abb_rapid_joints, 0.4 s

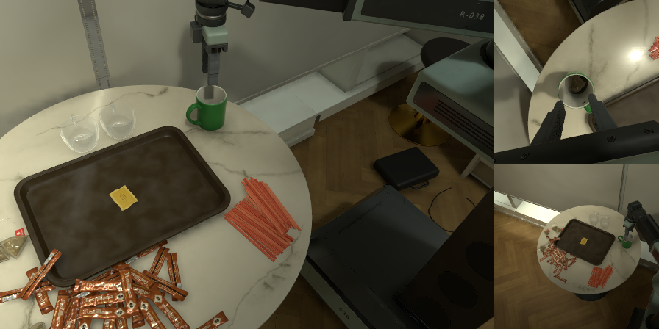R joints -46 149 0 -90 -25, 516 481 162, 0 0 -100, -94 33 0, 41. Torso joints 668. Camera -171 959 794, 48 -45 -75, -61 -79 8
MoveAbsJ [-45.9,149.4,0.1,-89.9,-25.0], vmax, fine, tool0;
g_MoveTo 40.9;
Set_torso [668.5];

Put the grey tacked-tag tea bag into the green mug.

g_MoveTo 69.9;
